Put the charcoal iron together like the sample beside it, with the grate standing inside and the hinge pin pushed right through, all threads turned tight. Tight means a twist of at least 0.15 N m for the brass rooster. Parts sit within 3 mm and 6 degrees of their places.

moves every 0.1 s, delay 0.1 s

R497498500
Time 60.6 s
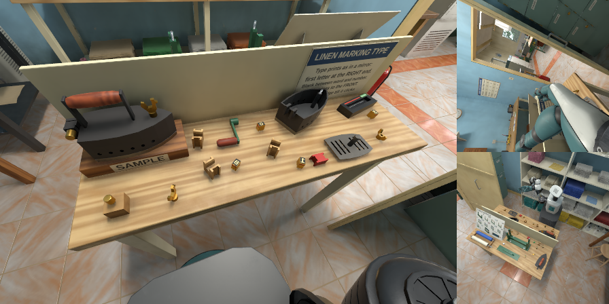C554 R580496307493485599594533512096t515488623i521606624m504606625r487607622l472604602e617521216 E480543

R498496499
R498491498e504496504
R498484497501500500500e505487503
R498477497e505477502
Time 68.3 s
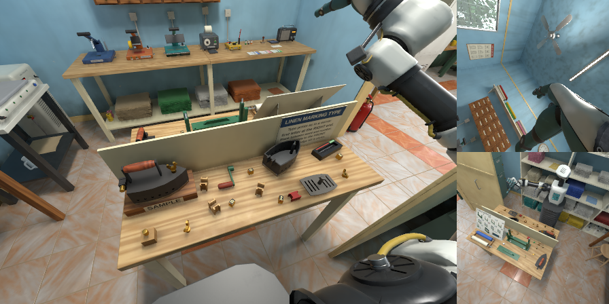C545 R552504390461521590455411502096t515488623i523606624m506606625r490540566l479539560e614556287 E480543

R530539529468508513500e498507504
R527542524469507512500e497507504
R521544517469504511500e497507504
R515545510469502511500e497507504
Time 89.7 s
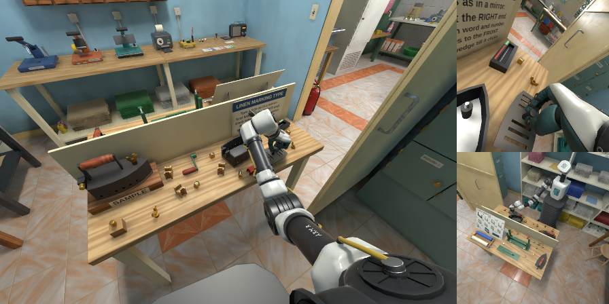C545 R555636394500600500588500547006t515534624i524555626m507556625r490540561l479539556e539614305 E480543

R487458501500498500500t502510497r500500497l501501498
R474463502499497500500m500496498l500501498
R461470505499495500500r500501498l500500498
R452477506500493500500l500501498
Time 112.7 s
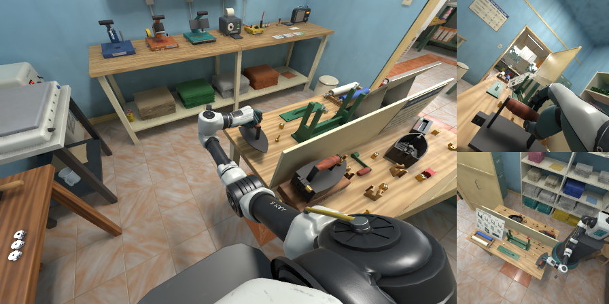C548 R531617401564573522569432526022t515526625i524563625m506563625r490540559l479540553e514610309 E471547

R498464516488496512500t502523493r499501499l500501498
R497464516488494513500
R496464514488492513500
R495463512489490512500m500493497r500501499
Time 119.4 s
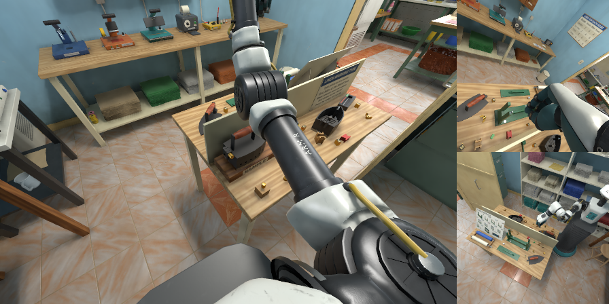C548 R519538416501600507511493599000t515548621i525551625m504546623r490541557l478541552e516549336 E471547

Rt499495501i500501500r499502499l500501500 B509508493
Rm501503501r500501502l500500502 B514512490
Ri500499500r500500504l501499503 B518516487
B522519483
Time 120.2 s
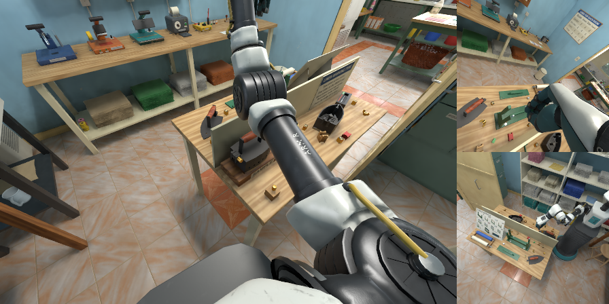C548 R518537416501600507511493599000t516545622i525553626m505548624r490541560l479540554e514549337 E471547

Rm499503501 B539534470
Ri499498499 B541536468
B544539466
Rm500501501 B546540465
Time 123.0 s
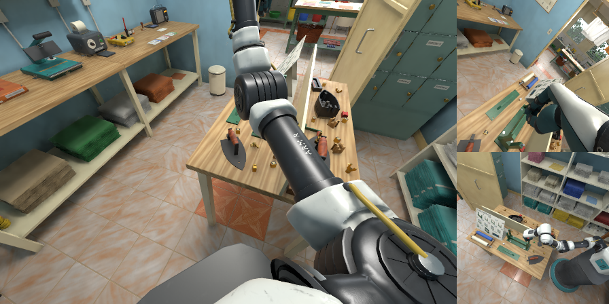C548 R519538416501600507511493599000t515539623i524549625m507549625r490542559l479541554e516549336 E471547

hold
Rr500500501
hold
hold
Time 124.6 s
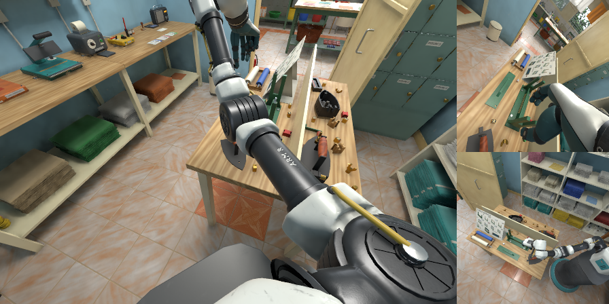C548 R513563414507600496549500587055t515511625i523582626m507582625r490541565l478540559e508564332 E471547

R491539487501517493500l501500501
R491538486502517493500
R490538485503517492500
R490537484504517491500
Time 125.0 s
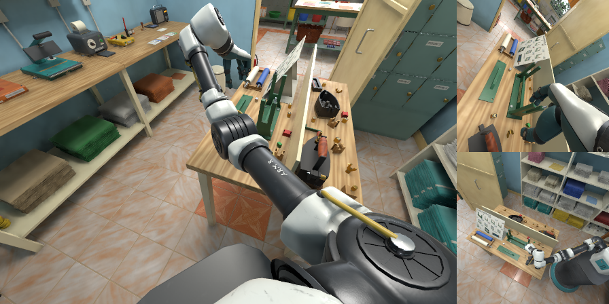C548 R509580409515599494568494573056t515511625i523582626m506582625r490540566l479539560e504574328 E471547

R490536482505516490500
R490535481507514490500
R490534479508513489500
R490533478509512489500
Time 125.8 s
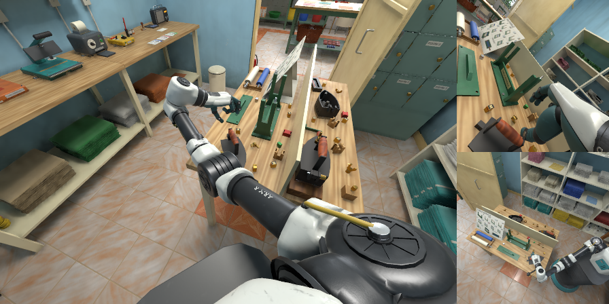C548 R502609395542591505584459537056t515511625i523582626m506582625r490540566l479539560e495594313 E471547

R495529480511504491500
R503531487508503493500
R509526495
R511520500
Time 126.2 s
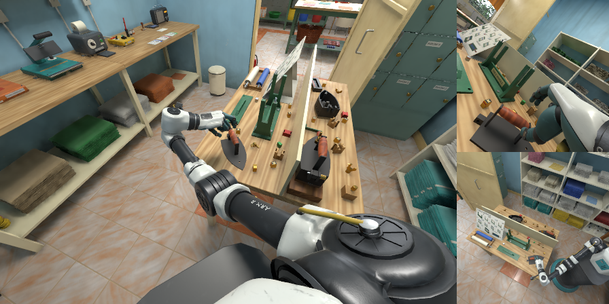C548 R501623388555582516579443523056t515511625i523582626m506582625r490540566l479539560e495603305 E471547

R507509501
R503503500
hold
R499498498
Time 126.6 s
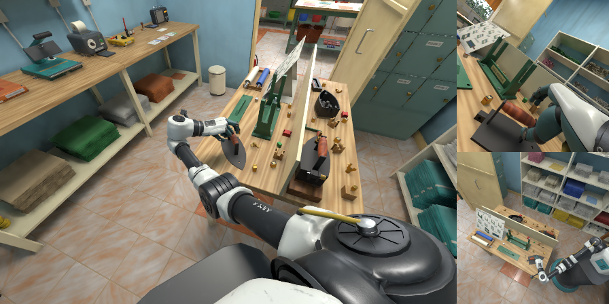C548 R503627388555582515579443522056t515511625i523582626m506582625r490540566l479539560e496604305 E471547

hold
R501501499
R506505500501500500500
R509510501
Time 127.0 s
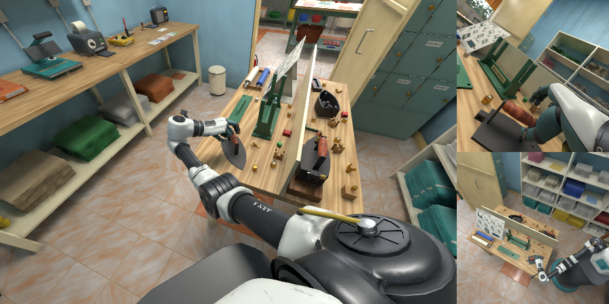C548 R504627388555582516579443523056t515511625i523582626m506582625r490540566l479539560e497604305 E471547

R510512501
R509512501
R508510501
R505506501
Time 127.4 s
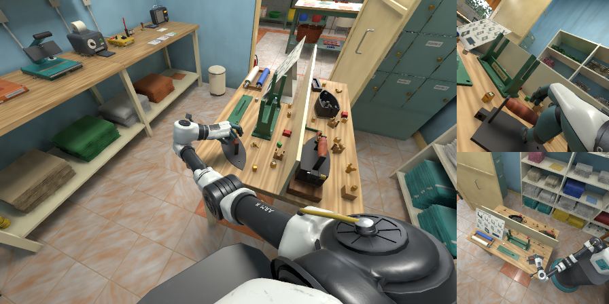C548 R508633389555582516579443522056t515511625i523582626m506582625r490540566l479539560e499606305 E471547

hold
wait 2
R500498498
Rt500504500i500495500m500495500
hold
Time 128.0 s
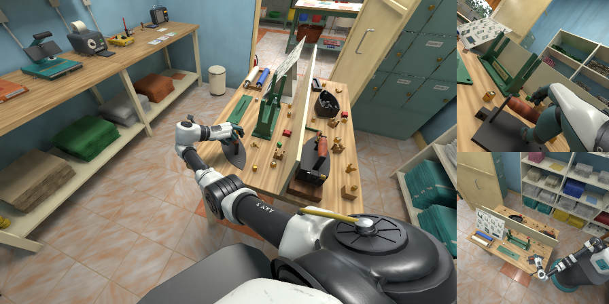C548 R509634390555582516579443522056t515511625i523582626m506582625r490540566l479539560e500606306 E471547

Rt500505500i500495500m500495500
Rt500504500i500494500m500495500
Rt500504500i500494500m500495500
Rt500504500i500494500m500495500
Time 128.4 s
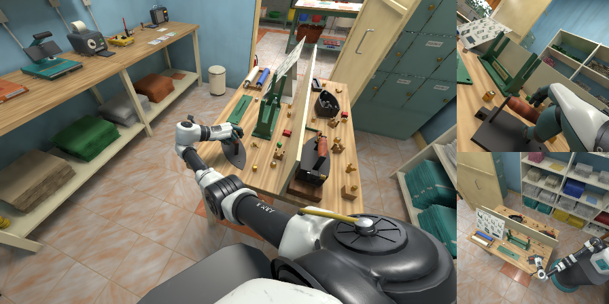C548 R509634390555582516579443522044t515516625i523575626m506576625r490540566l479539560e500606306 E471547

Rt500505500i500494500m500495500
Rt500505500i500494500m500495500
Rt500505500i500494500m500495500
Rt500506500i500493500m500495500
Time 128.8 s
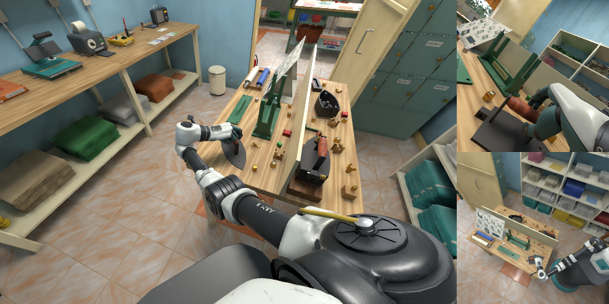C548 R509634390555582516579443522032t515522625i523568626m506570625r490540566l479539560e500606306 E471547

Rt500506500i500499500m500495500
Rt499506500i500499499m500495500
Rt500505498i500493498m500498499
Rt501513496i499488497m500494497r500501498l500500498
Rt502521493i498484496m499490495r500500497
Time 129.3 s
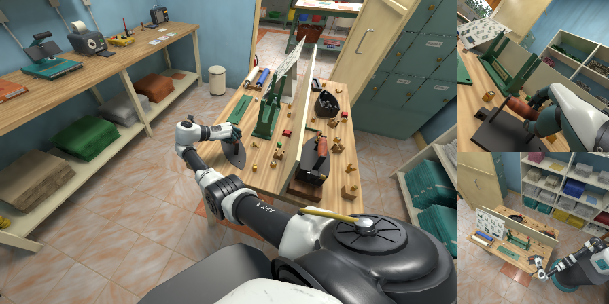C548 R509634390555582516579442522024t515526625i524565626m506565626r490540566l479539560e500606306 E471547

Rt502524492m499489495r500500497l501500497
R499497499m499490496r500500497
R499489499i498486495r500500497l501500498
R499478499r500500497l500500498
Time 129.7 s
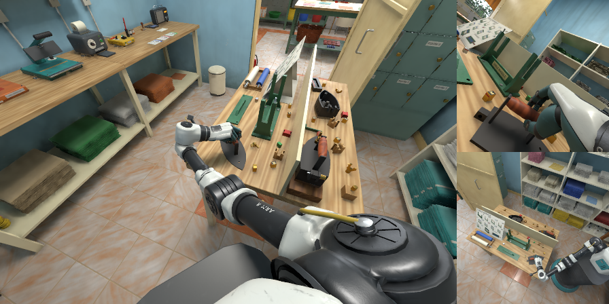C548 R509634390555582516579443522022t515526624i524563626m506563625r490540562l479540556e500606305 E471547

R499465499m500492496r500500497l500500498
R498457499500499500500
R495454503500497500500t504525492i498488496m500492497r500501497l500501498
R491455508500493500500
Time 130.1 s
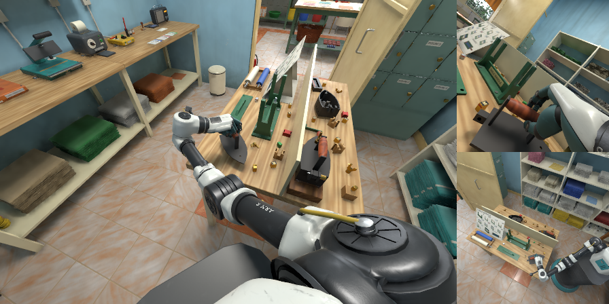C548 R508622390555582516579443523022t514526625i524562626m506563624r491540559l479540554e499606305 E471547

R485457515500488501500
R481457520500484501500r499501499l500501498
R479457522500482501500
R479457522500482501500
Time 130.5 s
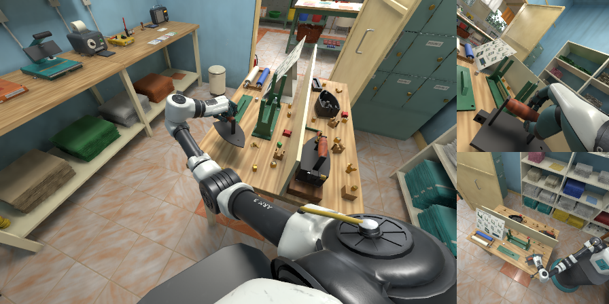C548 R502606397550583525574444537022t515526625i524562626m506563625r490541557l478541552e497602307 E471547

R479458521500482501500t504525492r500501499
R479459520500482501500
R478458519500481500500
R477458518501481500500
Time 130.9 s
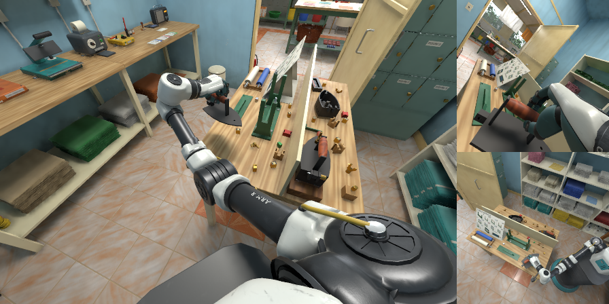C548 R494591407542584535563445555022t515525625i524562626m506563625r490542556l478541551e494596310 E471547

R478458517501481500500
R478459516501481500500
R478459515501481500500
R479461514502482500500
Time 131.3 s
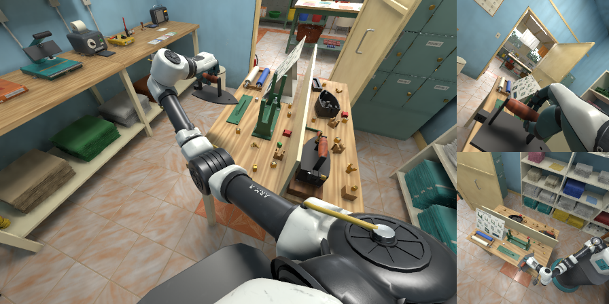C548 R483573416530583546544445571022t515525625i524562626m506563625r490542556l478541551e491586314 E471547

R479460513502482500500
R480461512502482500500
R481463511502482500500
R483468509501484500500
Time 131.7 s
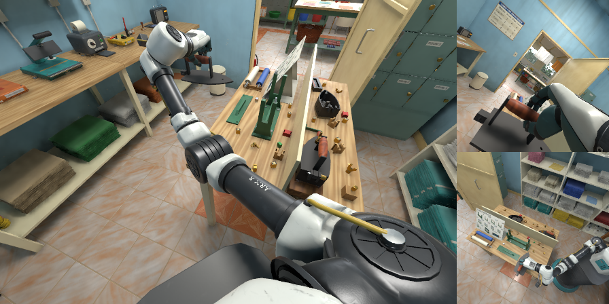C548 R476561422519582553527443578022t515525625i524562626m506563625r490542556l478541551e490580317 E471547

R487474506501488500500t505526492m499493497r500501500
R490479503501491500500
R494488501
R498493499
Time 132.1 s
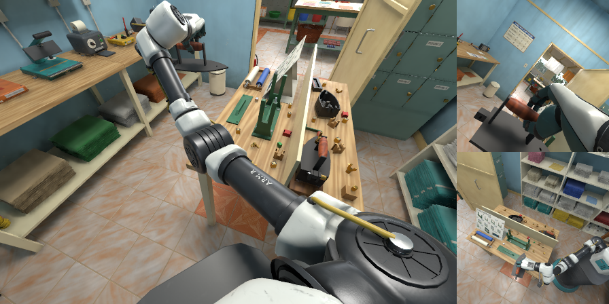C548 R471552425510582556514443581022t516525625i524563626m506563625r490543556l478541551e490574319 E471547

hold
R500496497501500501500
hold
hold
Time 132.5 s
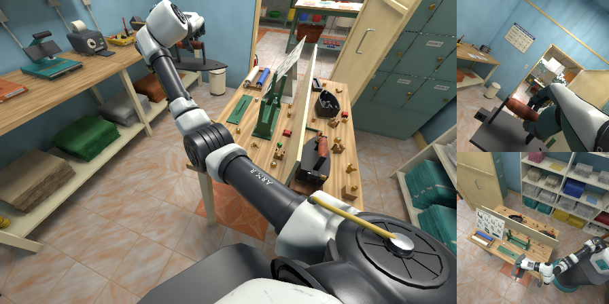C548 R470552425510582557514442580022t516525625i524563626m506563625r490543556l478541551e490573319 E471547

B499499500
B498497501
B496494502
B493491503
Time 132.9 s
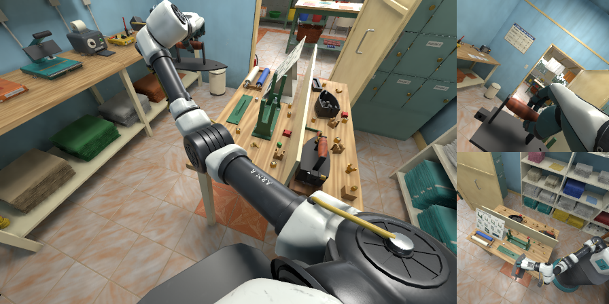C548 R471552425509582557514442580022t516525625i524563626m506563625r490543556l478541551e490574319 E471547

B490488505
B487485506
B485482506
B483479507
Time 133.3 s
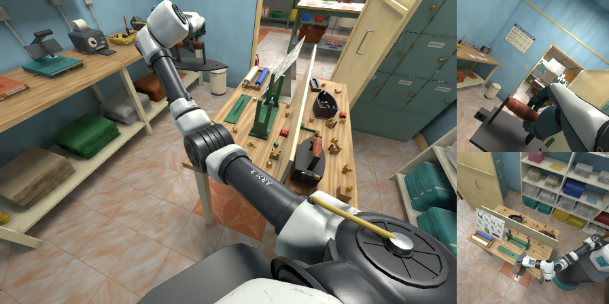C548 R471552425509582557514442580022t516525625i524563626m506563625r490543556l478541551e490574320 E471547

B481477508
B479474510
Rt503526492 B478472510
B476469511
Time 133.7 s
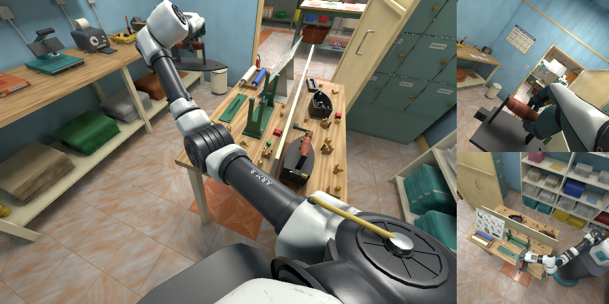C548 R471552425509582557514442580022t516525625i524563626m506563625r490543556l478541551e489574320 E471547

B474467512
B473466512
B471464512
B470462513
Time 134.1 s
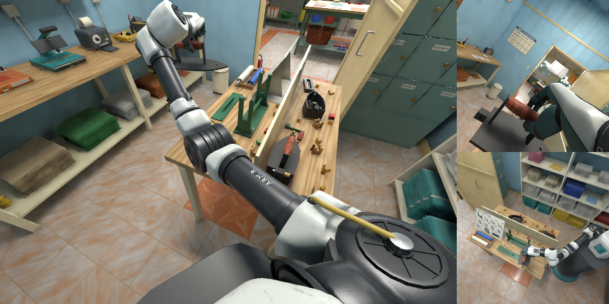C548 R471552425509582557514442580022t516525625i524563626m506563625r490543556l478541551e488574320 E471547

B469460514
B468460515
B467459515
B467458515
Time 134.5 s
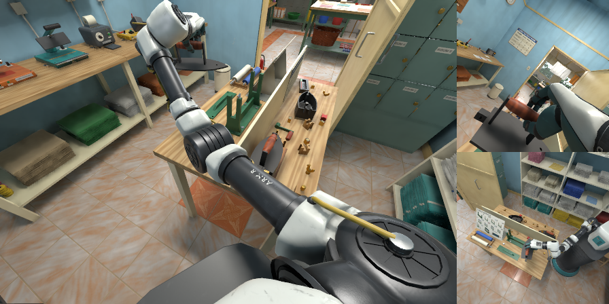C548 R471552425509582557514442580022t516525625i524563626m506563625r490543556l478541551e488574320 E471547

B467458515
B467458515
B467458515
B467458515
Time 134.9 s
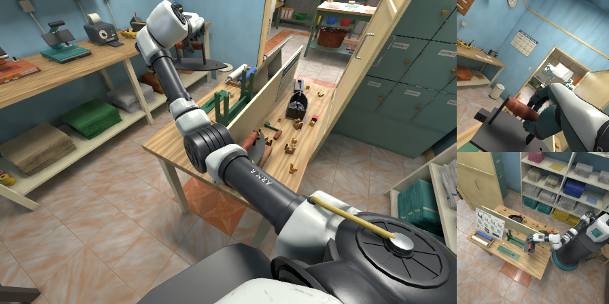C548 R470552425509582557514442580022t516525625i524563626m506563625r490543556l478541551e490574319 E471547

B467458515
B467459514
B468461514
B470462514
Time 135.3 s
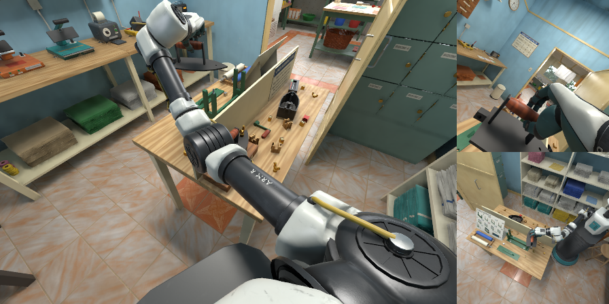C548 R470552425509582557514442580022t516525625i524563626m506563625r490543556l478541551e487574320 E471547

B471463513
B472465512
B473466512
B475468511
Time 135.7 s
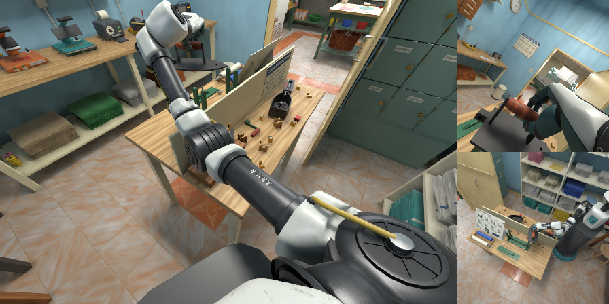C548 R470552425509582557514442580022t516525625i524563626m506563625r490543556l478541551e488574320 E471547

B477471510
B478473510
Rt503526491i497487496m500494498 B480475509
B483478508
